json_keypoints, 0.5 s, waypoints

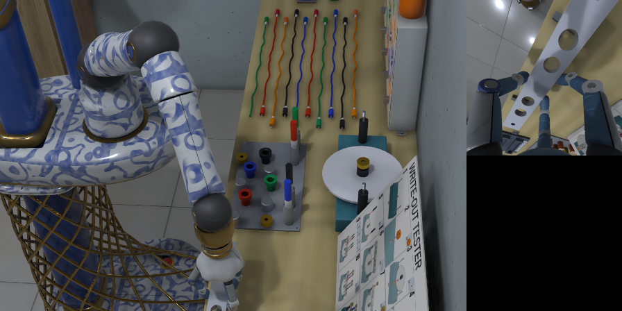R 356 -424 53, 1 0 -100, 100 -4 1, 46, tips 0 -36 147, 24 15 145, -24 15 145. Base. Camera 544 -1331 1302, -11 72 -68, 99 8 -7
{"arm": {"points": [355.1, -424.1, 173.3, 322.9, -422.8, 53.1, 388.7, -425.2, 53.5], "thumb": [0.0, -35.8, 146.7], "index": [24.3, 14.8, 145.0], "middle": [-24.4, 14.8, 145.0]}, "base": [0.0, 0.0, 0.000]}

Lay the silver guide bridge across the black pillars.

{"arm": {"points": [402.8, -368.4, 264.0, 377.8, -367.1, 143.9, 428.5, -369.0, 144.1], "thumb": [0.0, -19.9, 142.0], "index": [19.3, 3.8, 142.0], "middle": [-19.4, 3.8, 141.9]}}
